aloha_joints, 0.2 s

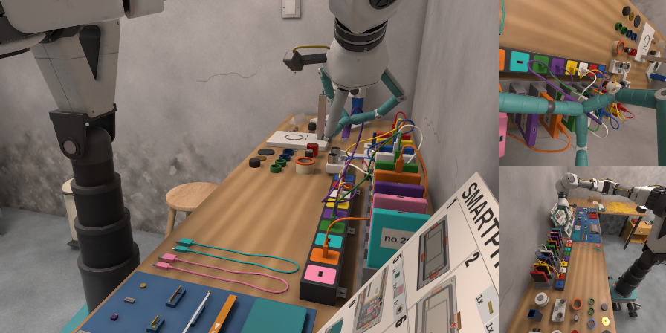R joints 88 51 -77 93 120 -74 -31, 617 -133 242, -2 66 -75, 36 71 61, 0, tips 0 -6 164, 5 1 168, -8 3 167. Torso joints 378. Base. Camera 611 -766 409, -23 90 -36, 97 25 -1
[1.534, 0.898, -1.349, 1.615, 2.096, -1.293, -0.535, 0.00, 0.000, -0.006, 0.164, 0.005, 0.001, 0.168, -0.008, 0.003, 0.167, 0.378, 0.000, 0.000, 0.000]

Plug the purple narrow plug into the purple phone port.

[1.473, 0.766, -1.282, 1.281, 2.165, -1.380, -0.893, 0.00, 0.000, -0.001, 0.162, -0.008, -0.005, 0.160, 0.004, -0.002, 0.160, 0.378, 0.000, 0.000, 0.000]
